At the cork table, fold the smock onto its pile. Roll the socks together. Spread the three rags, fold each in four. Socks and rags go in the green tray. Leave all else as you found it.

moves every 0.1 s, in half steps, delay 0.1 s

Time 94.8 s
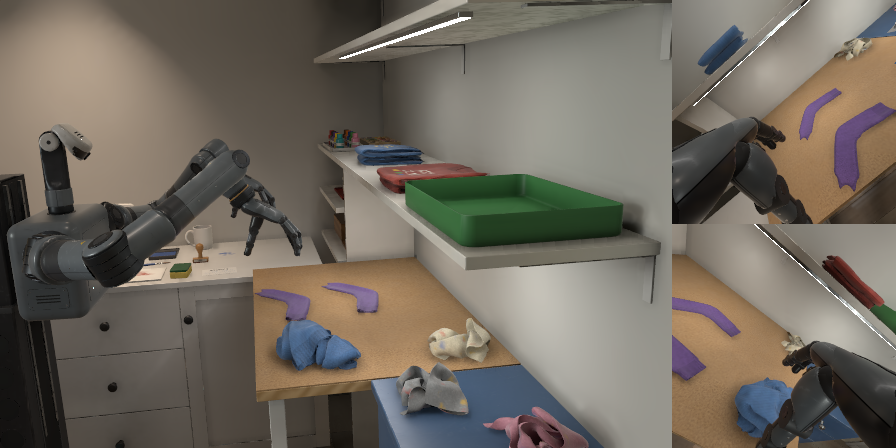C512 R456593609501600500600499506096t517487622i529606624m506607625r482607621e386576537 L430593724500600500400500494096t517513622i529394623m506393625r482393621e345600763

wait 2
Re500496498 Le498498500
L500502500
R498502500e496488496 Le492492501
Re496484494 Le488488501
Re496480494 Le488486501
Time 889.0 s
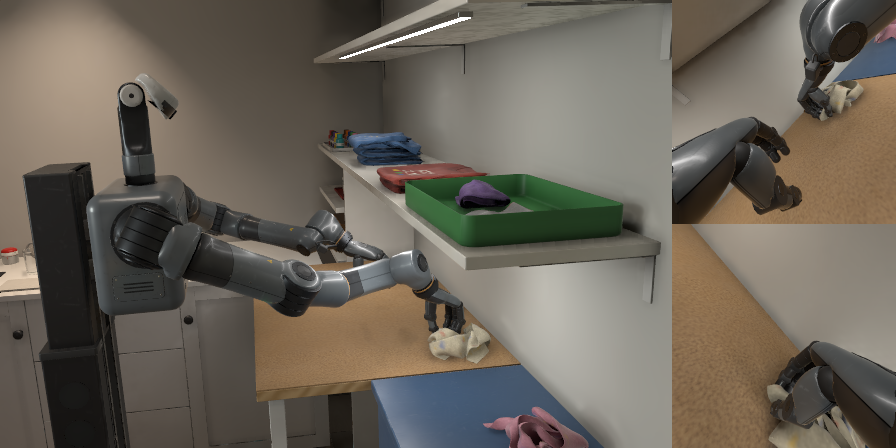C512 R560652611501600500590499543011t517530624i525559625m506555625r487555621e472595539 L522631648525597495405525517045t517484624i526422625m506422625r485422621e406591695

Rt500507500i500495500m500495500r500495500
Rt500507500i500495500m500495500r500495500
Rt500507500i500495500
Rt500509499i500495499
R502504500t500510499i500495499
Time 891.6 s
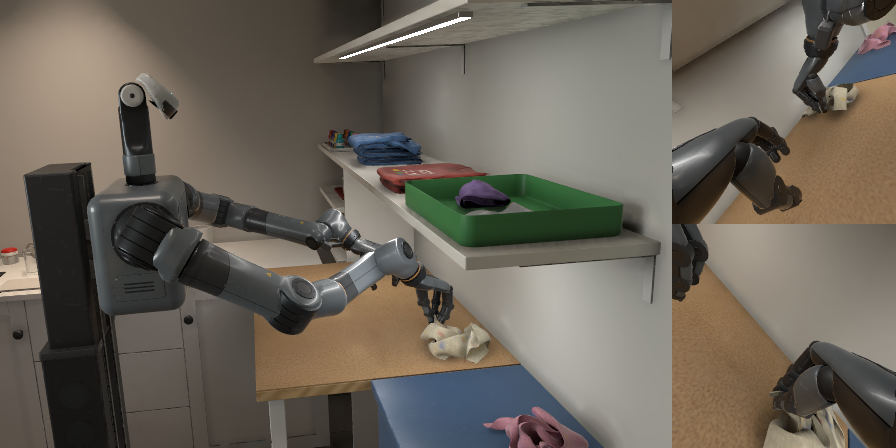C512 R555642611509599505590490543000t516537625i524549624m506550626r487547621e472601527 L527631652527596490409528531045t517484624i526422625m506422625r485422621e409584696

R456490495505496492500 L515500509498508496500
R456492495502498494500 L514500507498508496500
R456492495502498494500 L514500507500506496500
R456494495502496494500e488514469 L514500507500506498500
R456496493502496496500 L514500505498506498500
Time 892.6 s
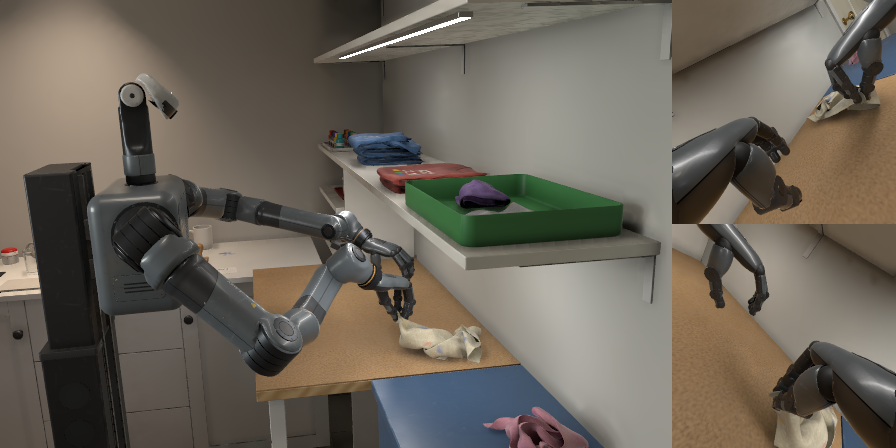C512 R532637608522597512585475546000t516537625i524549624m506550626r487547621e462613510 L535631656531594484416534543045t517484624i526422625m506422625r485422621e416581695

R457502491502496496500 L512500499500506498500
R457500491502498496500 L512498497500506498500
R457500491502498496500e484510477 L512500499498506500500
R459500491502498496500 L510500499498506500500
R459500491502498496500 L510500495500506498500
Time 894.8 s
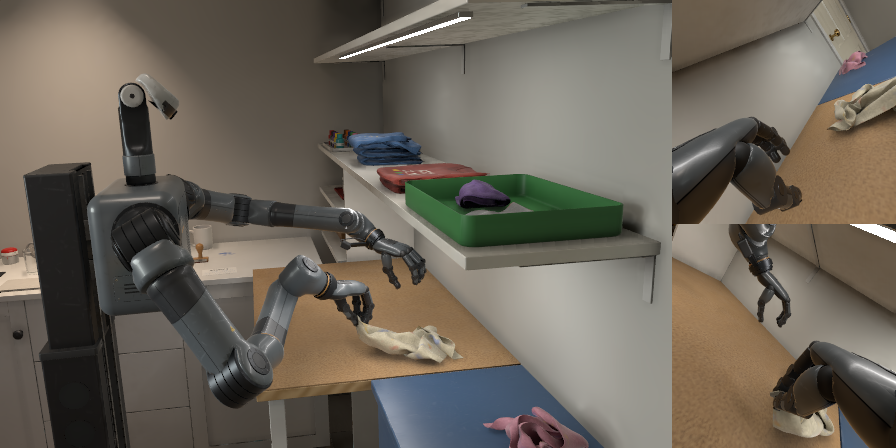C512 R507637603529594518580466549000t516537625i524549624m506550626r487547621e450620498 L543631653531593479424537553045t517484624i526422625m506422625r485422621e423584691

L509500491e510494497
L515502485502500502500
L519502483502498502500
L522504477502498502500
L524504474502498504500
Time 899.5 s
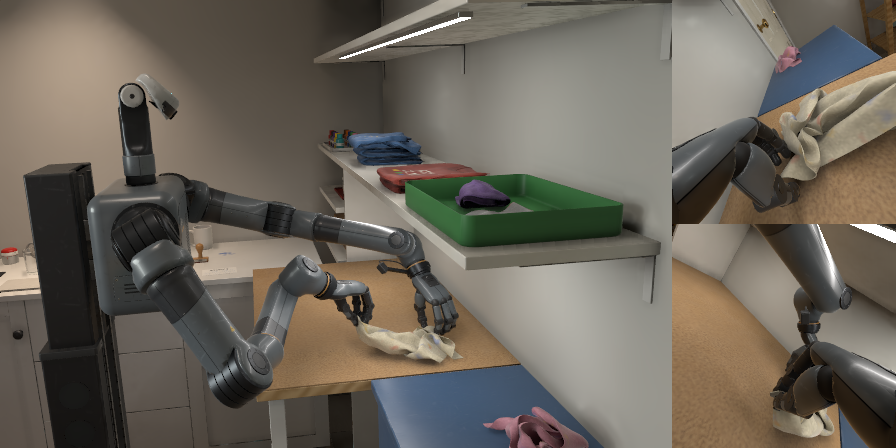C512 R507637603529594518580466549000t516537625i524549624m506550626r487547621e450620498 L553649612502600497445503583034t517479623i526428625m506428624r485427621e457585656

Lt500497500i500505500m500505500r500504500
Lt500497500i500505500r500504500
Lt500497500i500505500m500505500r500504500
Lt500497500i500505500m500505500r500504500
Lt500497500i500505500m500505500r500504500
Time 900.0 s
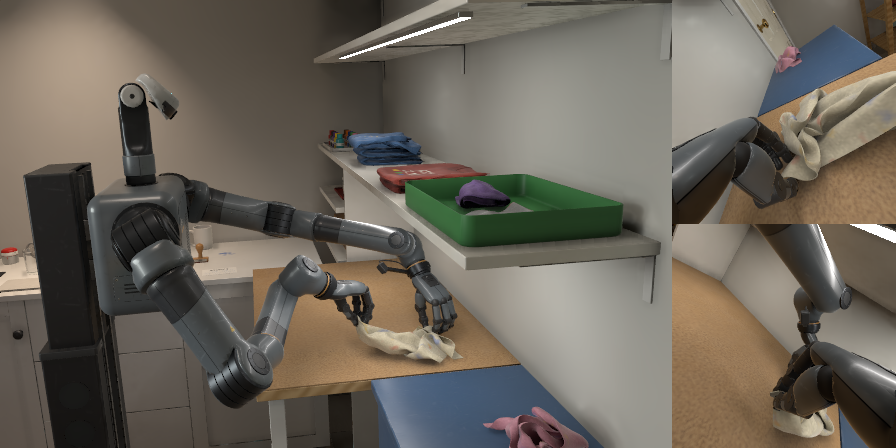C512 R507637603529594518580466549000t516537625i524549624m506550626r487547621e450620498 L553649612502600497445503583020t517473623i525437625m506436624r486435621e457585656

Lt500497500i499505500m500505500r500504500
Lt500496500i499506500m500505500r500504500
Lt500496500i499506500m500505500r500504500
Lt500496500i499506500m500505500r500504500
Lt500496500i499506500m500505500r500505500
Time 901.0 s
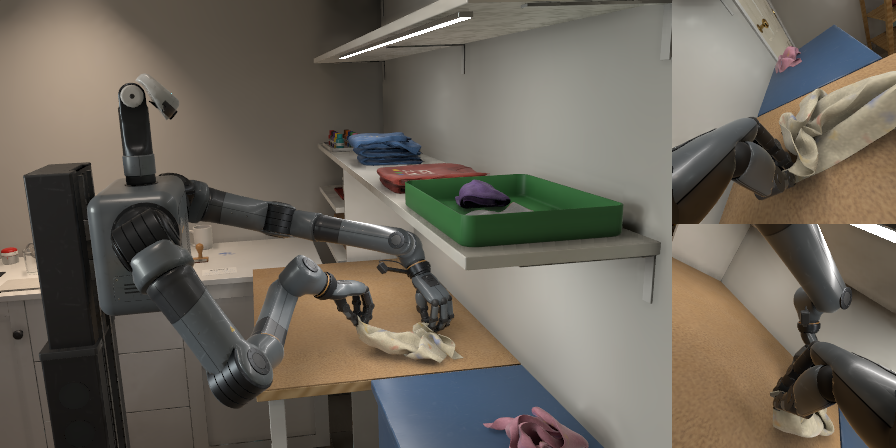C512 R507637603529594518580466549000t516537625i524549624m506550626r487547621e450620498 L553649612502600497445503583000t517465624i524450625m506451625r487448621e457585656

hold
Lt501486495i499508497m500505497
Lt503474489i499516493m500508495
Lt505466484i498521490m500511494
hold
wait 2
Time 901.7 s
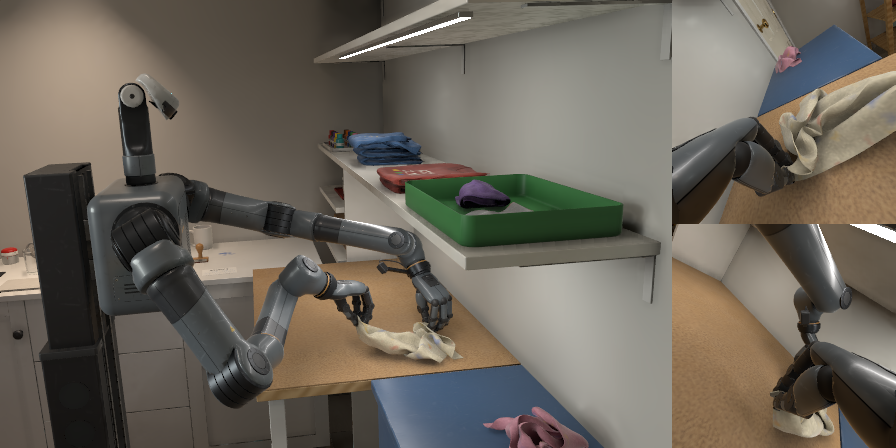C512 R507637603529594518580466549000t516537625i524549624m506550626r487547621e450620498 L553649612502600497445503583000t517461624i524450625m506453625r487452621e457585656

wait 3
L498498502
L498494502498498500500
L496488506496496498500
L493484508496496498500
L493480510496496498500
L493478510496494498500
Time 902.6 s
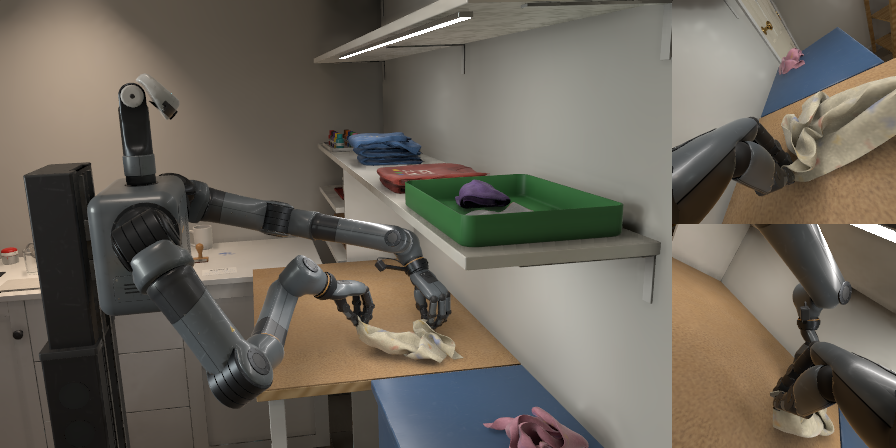C512 R507637603529594518580466549000t516537625i524549624m506550626r487547621e450620498 L553647613503600496443505582000t517461624i524450625m506453625r487452621e455585660

L493480510496494498500
L493482508496496498500
L496486506496498498500
L498492504
L498496500
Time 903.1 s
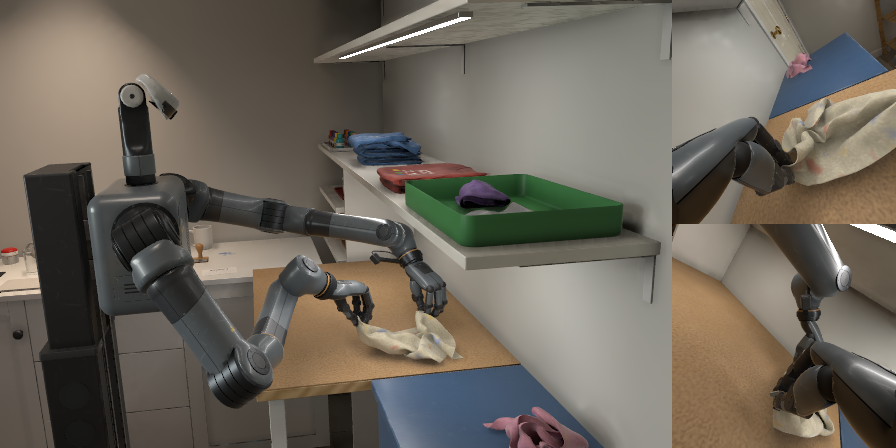C512 R507637603529594518580466549000t516537625i524549624m506550626r487547621e450620498 L551641615506600492440510579000t517461624i524450625m506453625r487452621e451585666

hold
hold
L500500502500498500500
R498498496 L495496508498496498500
R496498494500498498500 L489494513496494496500
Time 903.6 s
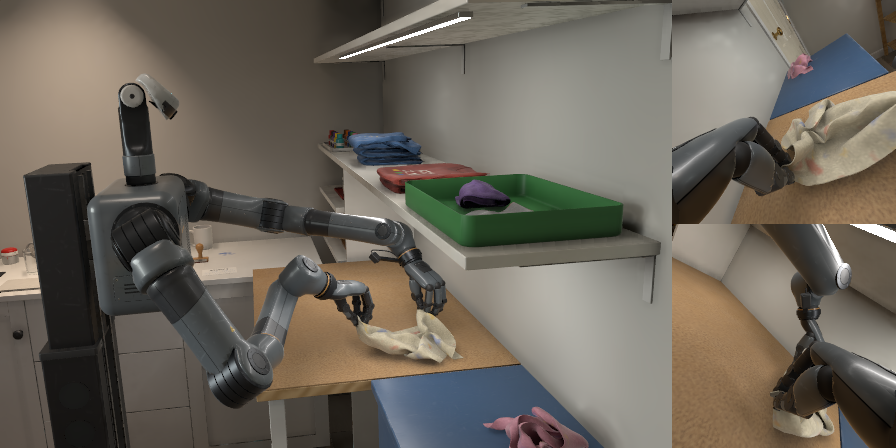C512 R507637603529594518580466549000t516537625i524549624m506550626r487547621e450620498 L550641615506599492439510579000t517461624i524450625m506453625r487452621e451584666

R497496490 L485488519494492496500
R495494488502498496500 L478486525492490495500
R495494482502496496500 L472484532493486491500e454494553
R496492476502496494500 L466482536491482489500e444492558
R496490476504496494500 L458482531489482489500e436494558
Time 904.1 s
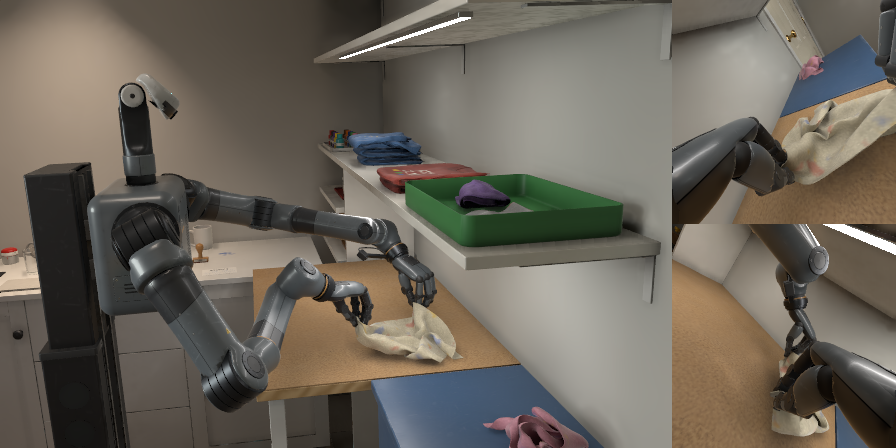C512 R506636599531593520578463550000t516537625i524549624m506550626r487547621e448620493 L545637622514598487432519571000t517461624i524450625m506453625r487452621e443584677

R496492474504498494500 L452484527489482489500
R498490472505500492500 L450486523489482489500
R498490472505500492500 L449488519491482489500
R500490472504500494500e484490469 L445490514491484489500
R500490472504500494500e484488469 L445494510493484489500
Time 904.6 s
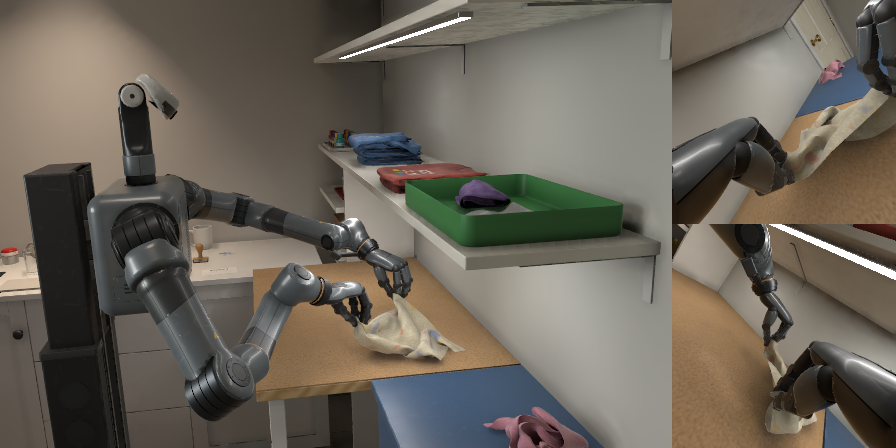C512 R505633592537590524575456550000t516537625i524549624m506550626r487547621e443618485 L532633628526595481424532556000t517461624i524450625m506453624r487452621e424584691

R500490472505500492500 L445494506493484489500
R500492470505502492500 L444494504493484489500
R502490470505502492500 L444492500493486487500
R502490472504500494500 L446492494493486485500
R504490470504500494500 L449492490493486485500
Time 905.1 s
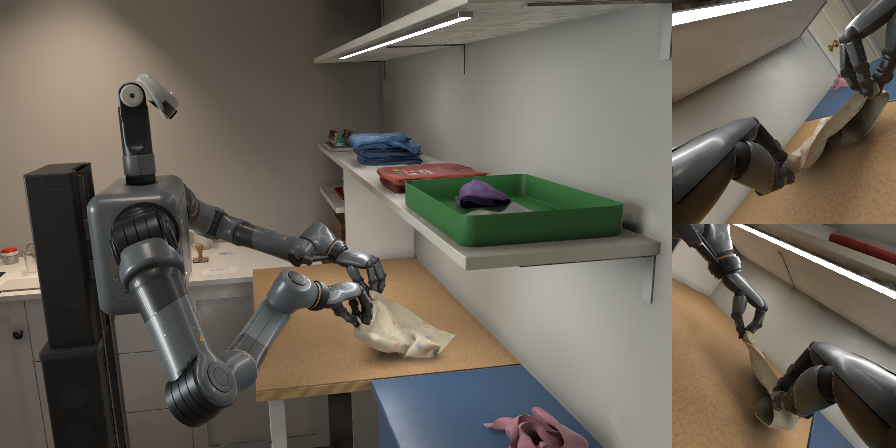C512 R506630585543586528572449548000t516537625i524549624m506550626r487548622e437616477 L517630629539589478421545542000t517461624i524450625m506453624r487452621e403593694

R506492470505500492500 L449494488495486486500
R508492474 L457494489495488488500
R505494480502500496500 L465494490495490490500
R505496486502500496500 L474498492499492492500
R505498490502502496500 L482500493498494496500
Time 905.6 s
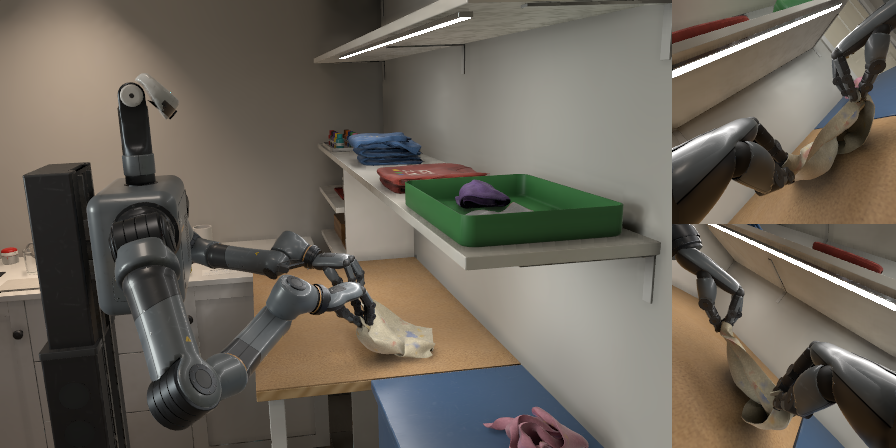C512 R507628578547583531569444546000t516537625i524549624m506550626r487548622e432614471 L505627625552583478423556531000t517461624i524450625m506453624r487452621e384608686

L492498495498498498500
R502500498500500500500
hold
R500500500
hold
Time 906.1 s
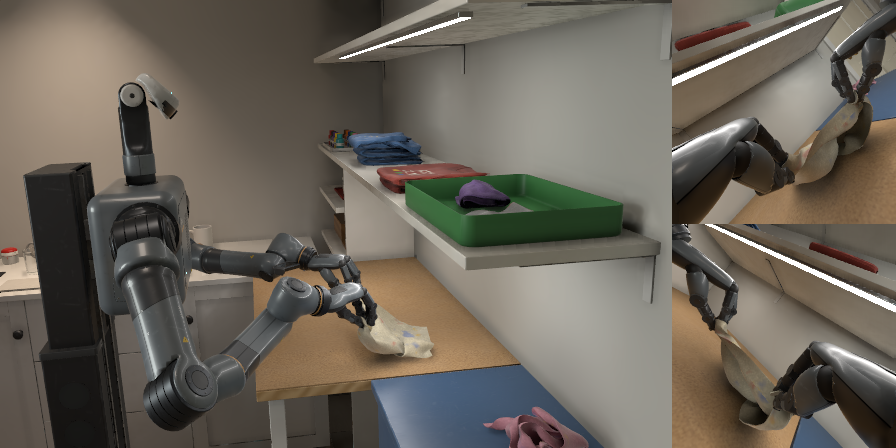C512 R508628577548582531568443546000t516537625i524549624m506550626r487548622e430614471 L504627625554582479424558530000t517461624i524450625m506453624r487452621e380612683

hold
R502500500 L502500500 B499500500
R506500500 L506500502 B497500500
R508498501 L508500503 B495500500
R510498501 L510500501 B494500500
R512500503 L512500501 B494500500
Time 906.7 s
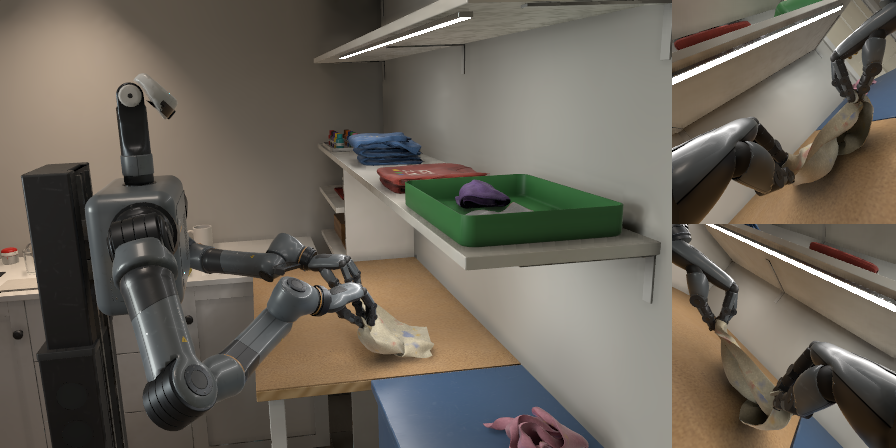C512 R508627577548582531568443546000t516537625i524549624m506550626r487548622e430614471 L504627625553582479424558530000t517461624i524450625m506453624r487452621e380612683

R516500503e514496503 L516500503 B492500500
R518500503e516494503 L518500503 B491500500
R518500503e516496505 L518498503 B490500500
R520498503 L520498503 B489500500
R524498504 L524500504 B487500500
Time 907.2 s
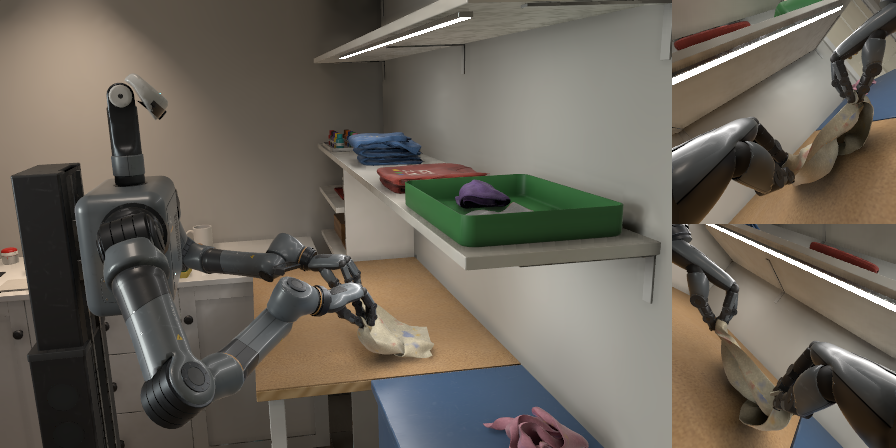C512 R508628577548582531568443546000t516537625i524549624m506550626r487548622e429613471 L504627625553582479424558530000t517461624i524450625m506453624r487452621e380612682

R526498504 L526500504 B487500500
R526500504 L526500506 B486500500
R530500504 L528498506 B485500500
R530500504 L530498506 B485500500
R528498504 L530500504 B485500500
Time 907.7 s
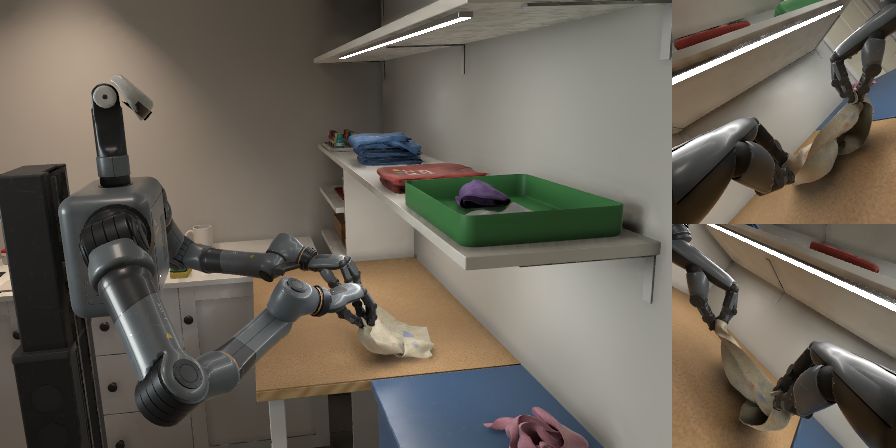C512 R508628577548582531568443546000t516537625i524549624m506550626r487548622e426613473 L504627625553582479424558530000t517461624i524450625m506453624r487452621e380611682

R530500504 L530500504 B484500500
R532498504 L532498506 B483500499
R532500504 L532498506 B483500500
R532500506 L530500504 B483500500
R532500506 L530500504 B484500500
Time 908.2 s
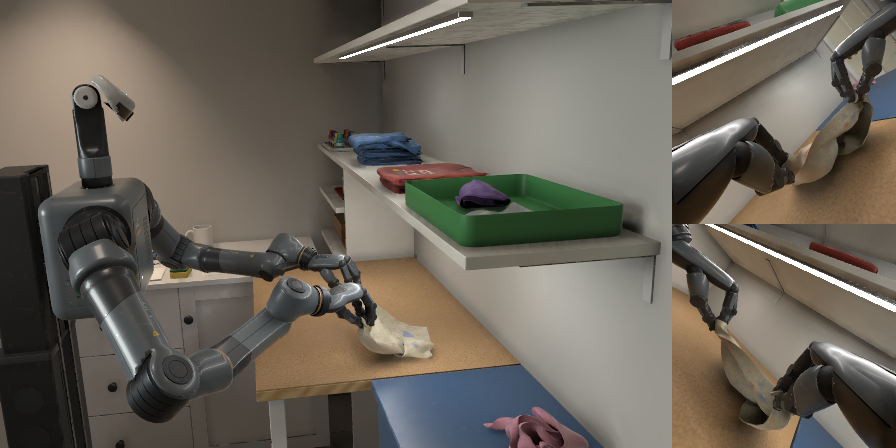C512 R508627577548582531568443545000t516537625i524549624m506550626r487548622e423612474 L504627625553582479424558530000t517461624i524450625m506453624r487452621e379611680

R530500504 L532500506 B484500500
R530500504e519490509 L532500506 B484500500
R530498504 L530500504 B484500500
R530498504 L528498504 B484500500
R528500504 L528498506 B485500500
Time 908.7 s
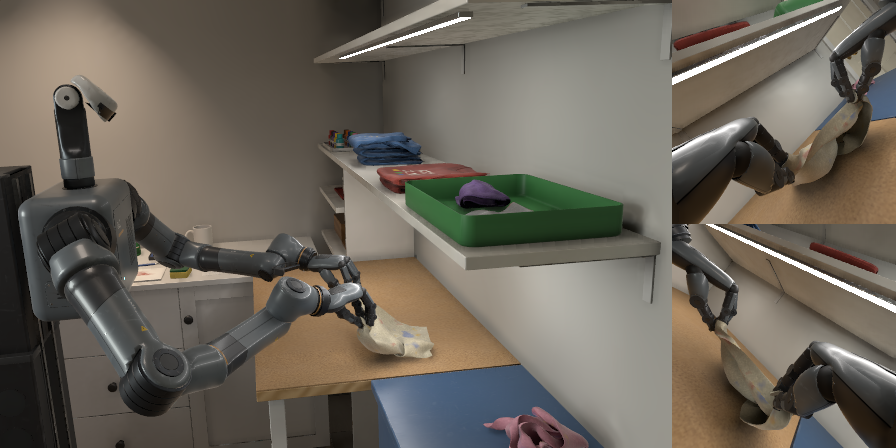C512 R508628577548582531569443545000t516537625i524549624m506550626r487548622e419610476 L503627625553582479424558530000t517461624i524450625m506454624r487452621e378609678

R526498504 L526500506 B486500500
R526500504 L526500504 B487500500
R524500504 L524500504 B488500500
R520500503 L522498503 B489500500
R518500503 L518500503 B490500500
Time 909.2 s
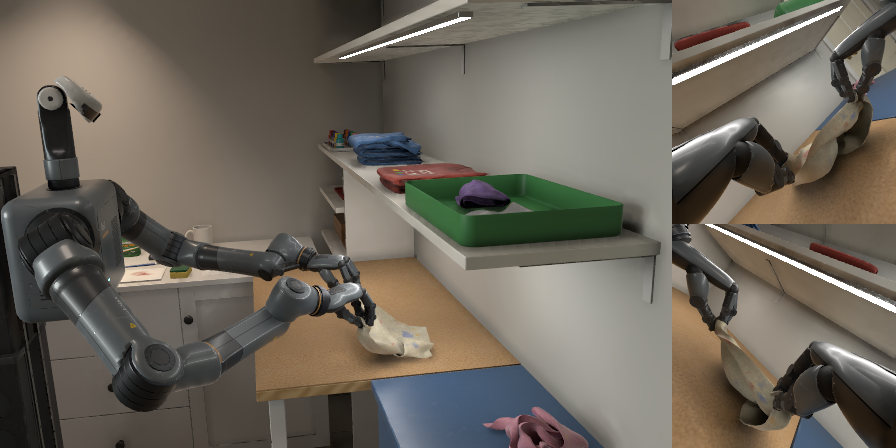C512 R507627577548582531568443545000t516537625i524549624m506550626r487548622e416609478 L503627625553582479424558530000t517461624i524450625m506454624r487452621e377607676

R518500503 L516500503 B491500500
R516500501 L514500503 B492500500
R512500501 L512498503 B494500500
R508498503 L510498501 B495500500
R508500503 L508502501 B496500500
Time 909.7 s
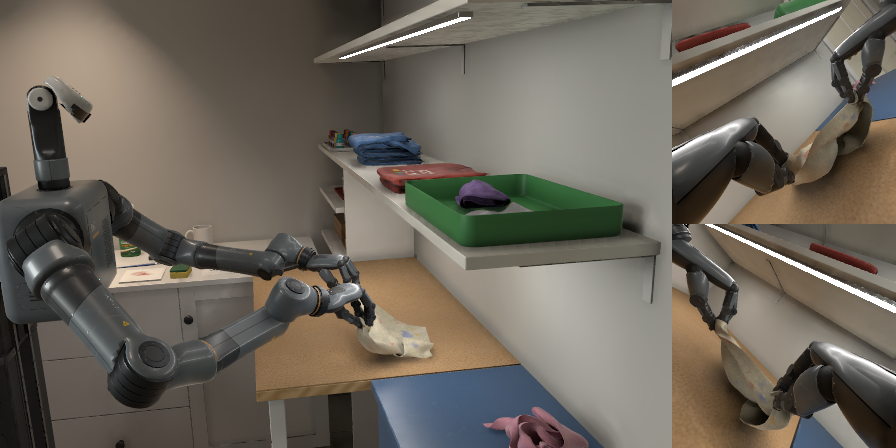C512 R507627577548582531568443545000t516537625i524549624m506550626r487548622e413608480 L503627625554582479424558530000t517461624i524450625m506454624r487452621e376606674

L504502500 B497500500
L502498500
hold
R502500498
hold
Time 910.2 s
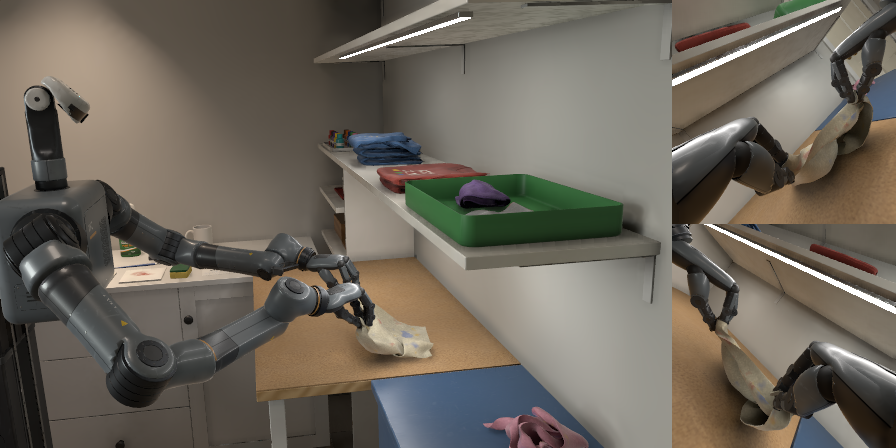C512 R507628577548582531568443545000t516537625i524549624m506550626r487548622e413608480 L503627625553582479424558530000t517461624i524450625m506454624r487452621e375606674

hold
hold
R498492498502500498500 L498492500498500498500
R496484498504502494500 L496484500498500494500
R494474496505502490500 L494474500497500490500
R494466496507502488500 L490466499495500488500
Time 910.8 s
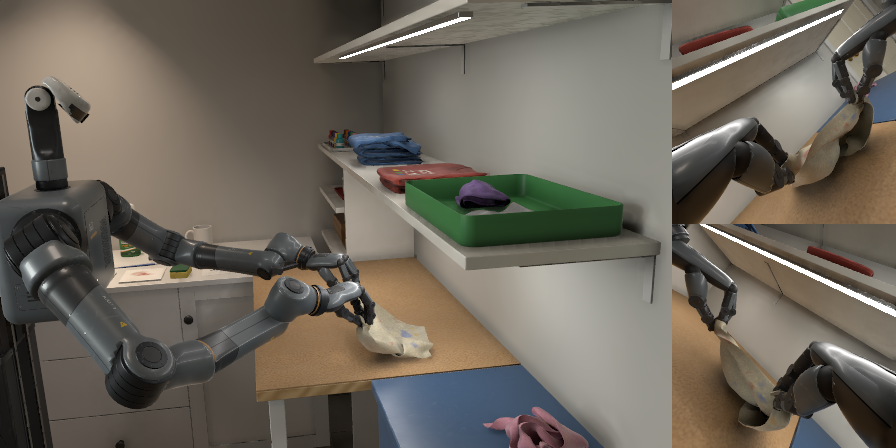C512 R507626577549581532568441544000t516537625i524549624m506550626r487548622e412609480 L503625624555580478425559529000t517461624i524450625m506454624r487452621e375606674

R492458493509502487500 L488456499495498486500
R490450495509502487500 L490450499495498486500
R492448495509502487500 L490448499493500483500
R492448495509502485500 L488446499493500483500
R492448495509502485500 L488448499495498486500
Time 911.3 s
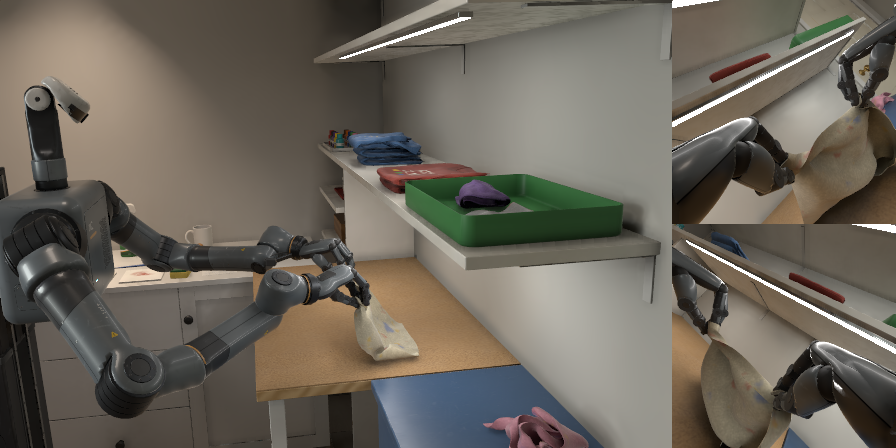C512 R505614576559572537561430538000t516537625i524549624m506550626r487548622e407613480 L500613624566571475434570526000t517461624i524450625m506454624r487452621e370610673

R492446495509502487500e492508501 L490446499495498486500
R492446495509502489500 L490446499495498488500
R492446495507500488500 L490446499497498488500
R492448497507500488500 L492448499497498488500
R492446497507500488500 L492446499495498488500
